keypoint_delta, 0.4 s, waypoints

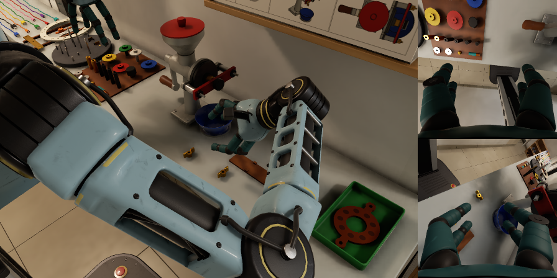R -13 499 546, -67 63 40, -4 -57 82, 54, tips 18 -35 131, 19 36 131, -19 37 131, -19 -37 131. L -334 373 831, 0 100 0, 76 0 -65, 112, tips 19 66 131, 19 -66 131, -19 -66 131, -19 66 131. Base. Camera 595, -6 69 72, 100 8 0

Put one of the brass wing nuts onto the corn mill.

R459493503591542468560600414t500516500i500483500m500481500r500519500 L500500500500500500500500500 B500500500
